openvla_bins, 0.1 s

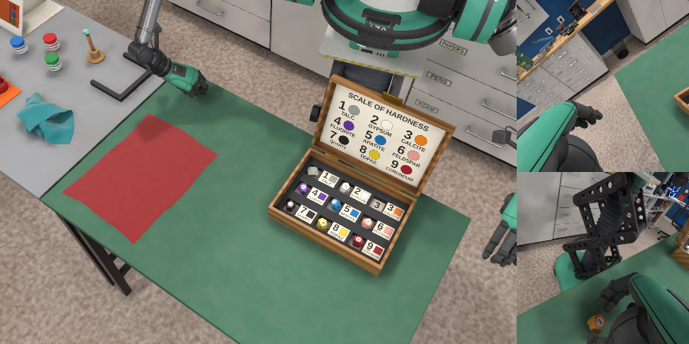R -205 -256 1469, 2 36 93, 99 9 -6, 37, tips 15 21 124, 23 74 125, 6 73 125, -10 40 66, -21 39 60. L 486 123 979, -1 55 84, 49 -73 48, 96, tips 15 12 123, 21 -106 124, 4 -106 125, -13 -107 122, -28 -104 102. Base. Camera 1122, 0 -54 -84

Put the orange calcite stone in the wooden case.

128 128 129 128 128 128 89 127 124 129 128 129 128 128 129 129 127 128 130 129 128 129 128 128 128 128 128 128 255 128 128 128 128 128 128 128 128 128 128 128 128 128 128 128 128 128 128
